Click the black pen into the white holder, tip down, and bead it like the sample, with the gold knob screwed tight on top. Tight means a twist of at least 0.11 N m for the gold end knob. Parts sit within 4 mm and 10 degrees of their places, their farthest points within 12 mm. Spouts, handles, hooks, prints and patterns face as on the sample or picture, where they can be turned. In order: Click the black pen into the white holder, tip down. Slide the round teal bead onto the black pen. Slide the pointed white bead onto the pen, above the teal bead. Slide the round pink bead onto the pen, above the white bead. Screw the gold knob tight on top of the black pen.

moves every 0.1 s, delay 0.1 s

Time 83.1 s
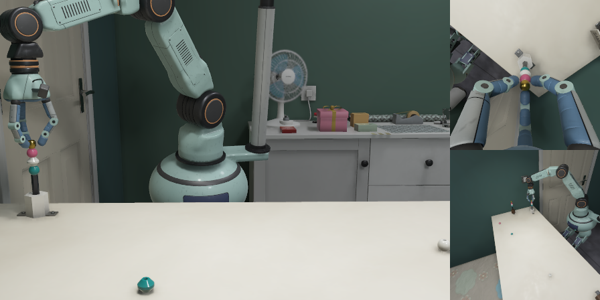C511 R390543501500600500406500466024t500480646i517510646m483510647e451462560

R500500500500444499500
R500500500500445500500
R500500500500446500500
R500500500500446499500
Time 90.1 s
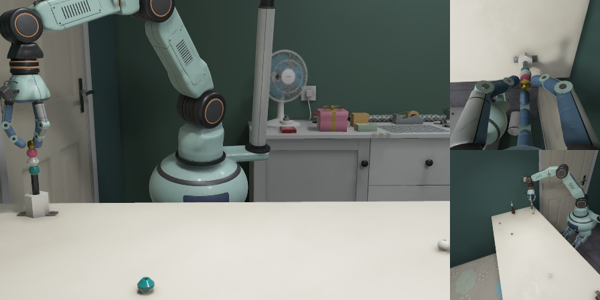C511 R390543501500600500411500546024t500480647i517510647m483510647e451462560

R500500500499445500500
R500500500500445499500
R500500500500446499500
R500500499500445500500
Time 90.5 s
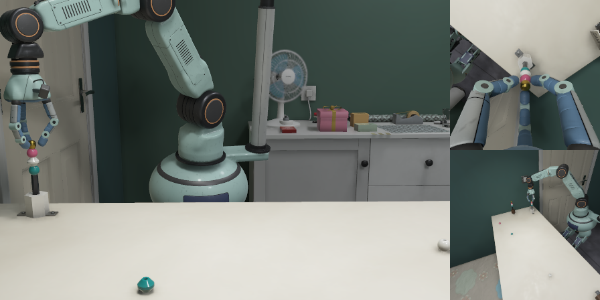C511 R390543502500600500406500465024t500480646i517510647m482510647e451462560

R500499500500444500500
R500500500500445500500
R500500500500446499500
R500500500500445499500
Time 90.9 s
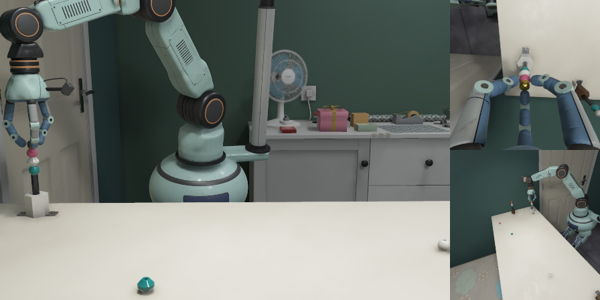C511 R390543501500600500472500404024t500480646i517510647m482510647e451462560

R500500500500444500500
R500500500500445500500
R500500500500445500500
R500500500500445500500
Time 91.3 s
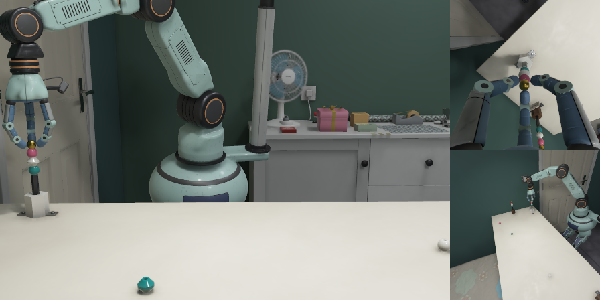C511 R390543501500600500544500410024t500480646i517510647m482510647e451462560

R500500500500445500500
R500500500500445499500
R500500500500446499500
R500500500500451500500
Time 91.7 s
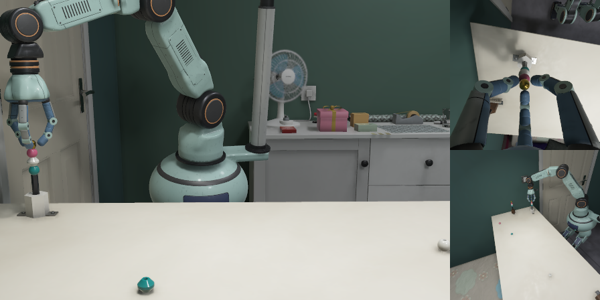C511 R390543501500600500596500472024t500480646i517510647m482510647e451462560

R500499500500458500500
R500499500500475500500
hold
hold
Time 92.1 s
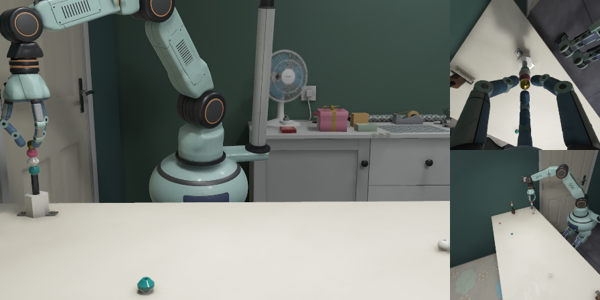C511 R390543501500600500595500531024t500480646i517510647m482510647e451462560

Rt500504500i495497500m505498500
hold
Rt500504501i495497500m505497500
Rt500504500i495497499m505497499
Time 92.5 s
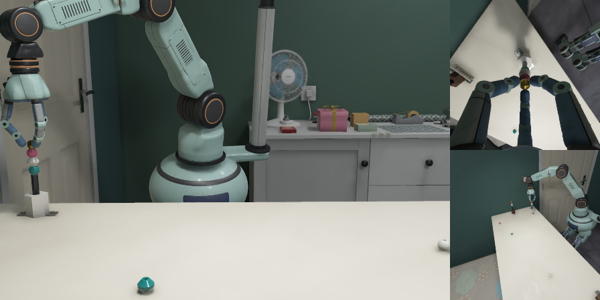C511 R390543501500600500595500531017t500483646i514508647m486508647e451462560

Rt500501500i499500499m505497499
Rt500503499i495497498m504498498
Rt500506497i491495495m508496495
Rt500505497i492496496m506497496
R500500500500503500500
R500500500500518500500t500504498
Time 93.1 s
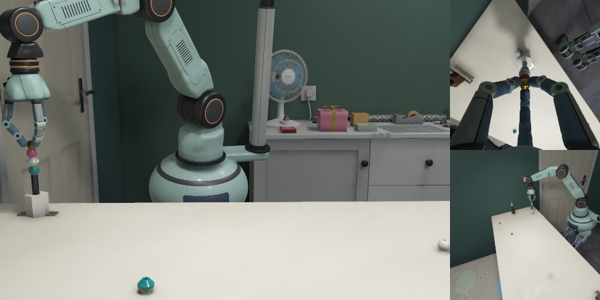C511 R390543501500600500595500531014t500484647i513507647m488507647e451462560

R500500500500535500500
R500500500500547500500m506496497
R500500500500553500500t500505498i492495496m507496497
R500500500500554501500t500506497m508495496
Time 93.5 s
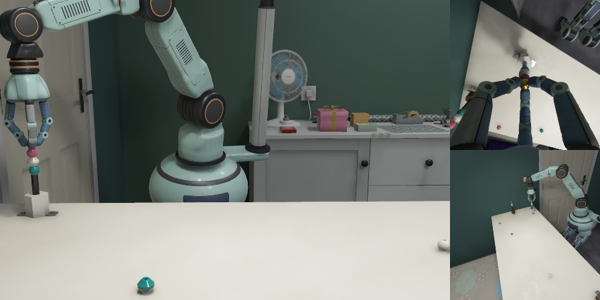C511 R390543501500600500599500485014t500484646i513507647m488507646e451462560

R500501500500555501500i491495495
R500501500500555500500
R500500500500555500500
R500501500500555500500i491496496
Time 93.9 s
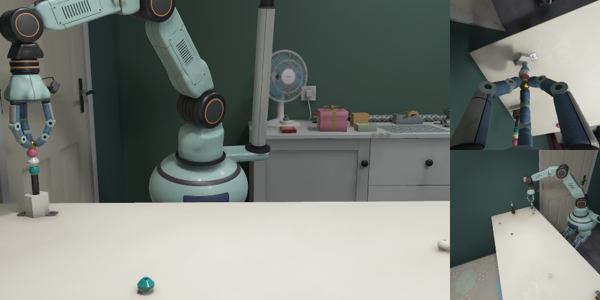C511 R390543501500600500556500417013t500484646i513507646m488507646e451462560

R500501500500555500500
R500500500500555500500
R501500500500556500500
R501501500500555500500
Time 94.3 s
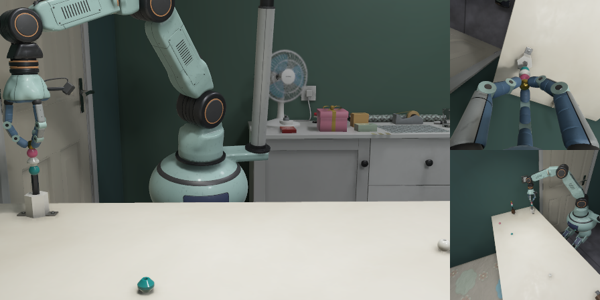C511 R390543501500600500466500406013t500484646i513507646m488507646e451462560

R501501500500555500500
R501501500500556500500
R501501500500556500500t500506498i490498496m506492496
R501500500500555500500
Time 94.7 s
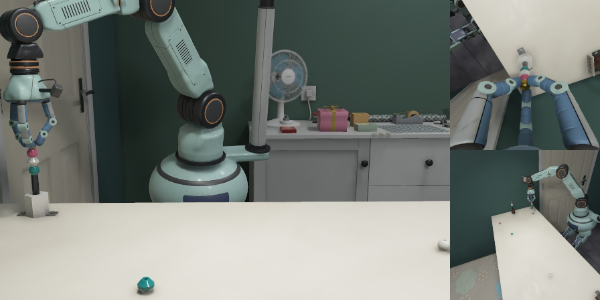C511 R390543502500600500407500462013t500485646i514505646m490510646e451462560

R500501499501555500500i489500496m504488496
R500501500501556500500i488502496m504487496
R501501500500556500500
R501500500500556501500i489505497m503486496
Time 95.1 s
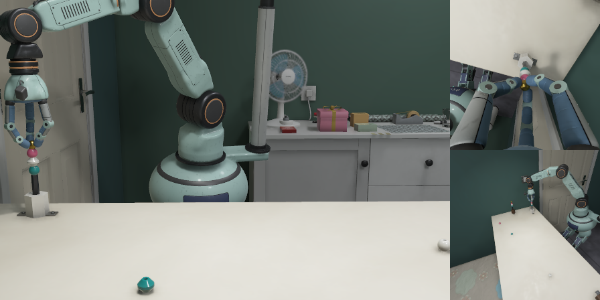C511 R390543501500600500406500533013t500485646i514502646m491512646e451462559

R501500500500555501500
R501500500500555500500
R501500501500556500500
R501500501500556500500
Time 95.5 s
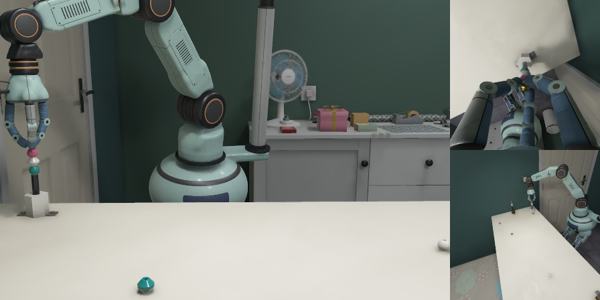C511 R390543501500600500471500596012t500486646i512499645m494515646e451462559

R502500500500555500500
R503500500500551500500t501506497i492510499
R503499500500544500500
R503499499500526500500
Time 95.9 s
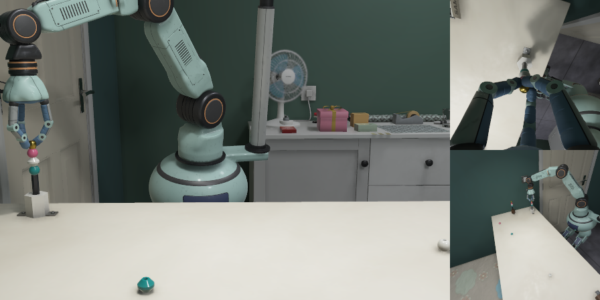C511 R389544502500600500547500588010t500486646i510496643m500515644e451462560

R503499499500509500500
hold
hold
R503499498500498500500t500504498i498505500m496491499
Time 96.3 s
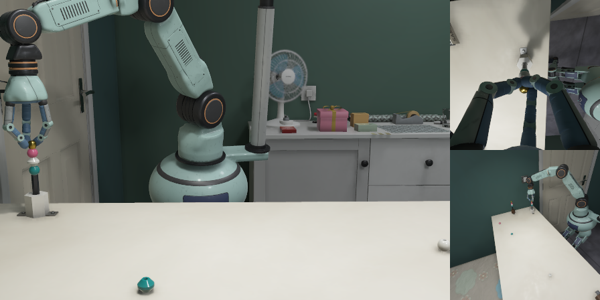C511 R389544502500600500560500580009t500487645i510496643m501514643e451462560

R503499498500494500500t500501499i499503500m499497500
R503498498500484500500t500499500i501501500m499500500
R503498499500471500500t500497500i502502500m496501500
R503499499500458500500t500495500i503504500m494501500
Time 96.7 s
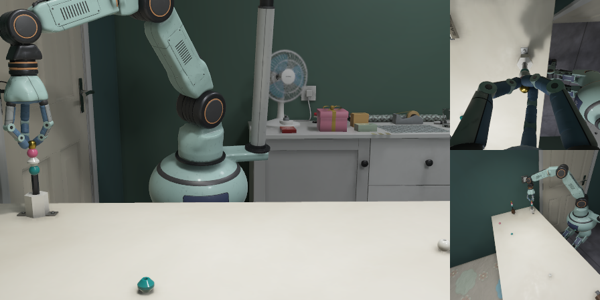C511 R390544502500600500550500586012t500486646i511495643m502516643e451462560

R502499499500449500500t500493501i505510502m486501503
R501499500500445500500t500495501i506512503m484501504
R500499500500444500500t500499501i506512503m481496504
R500499500500445499500i502511502m490494502
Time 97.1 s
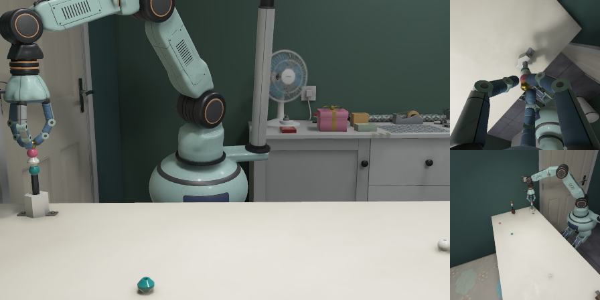C511 R390544501500600500481500598022t500479646i517503645m491517645e451462560

R500500500500446499500t500501500i499504501m497495501
R500500500500445500500m501497500
R500500500500445500500
R500500500500445499500i499499500
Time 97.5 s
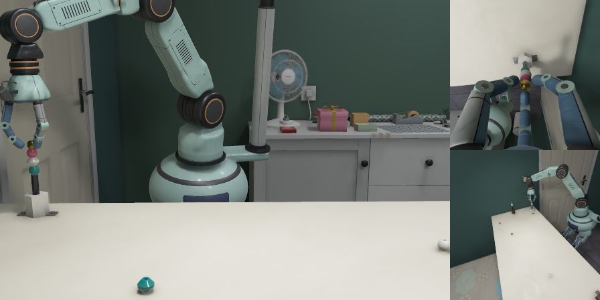C511 R390543501500600500414499552026t500480647i519511647m482511647e451462560

R500500500500446499500
R500500500499454500500
R500499500500465500500
R500500500500480500500
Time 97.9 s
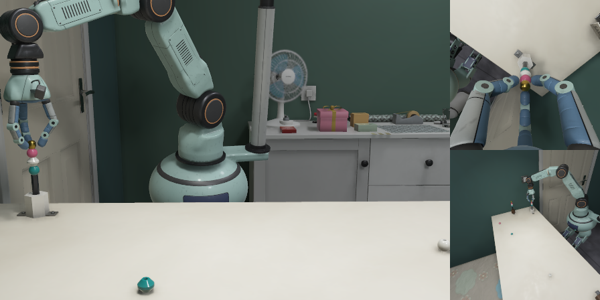C511 R390543501500600500403500477025t500480647i518510647m482511647e451462560

hold
hold
Rt500505500i495497500m504497500
hold
